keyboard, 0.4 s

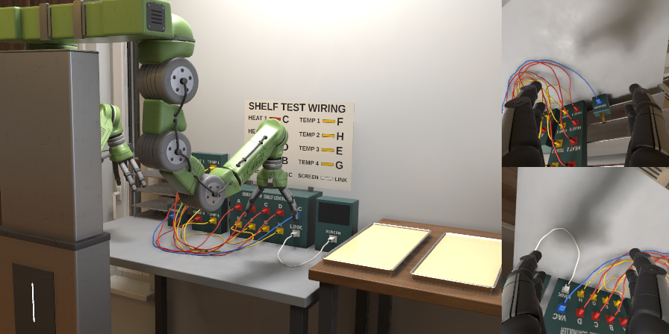R 68 390 1677, 0 99 12, -100 -1 8, 126, tips 18 -74 147, 18 74 147, -18 74 147, -18 -74 147. L -423 348 1955, 26 95 18, -56 0 83, 126, tips 18 74 147, 18 -74 147, -18 -73 147, -18 74 147. Base. Camera 1351, 0 14 99, 100 -1 0

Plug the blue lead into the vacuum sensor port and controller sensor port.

esc
